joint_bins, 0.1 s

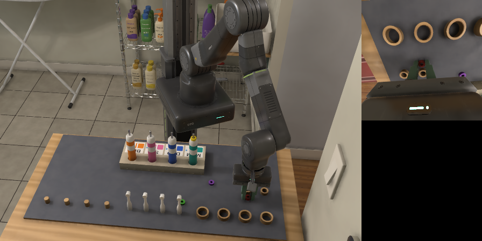R joints -3 50 82 0 48 29, 596 -34 25, 0 0 -100, -43 -90 0, 18. Torso joints 504. Base. Camera 1273 -495 1026, -72 25 -65, 33 94 0

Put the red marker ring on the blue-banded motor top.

130 121 131 128 132 126 0 128 128 128 128
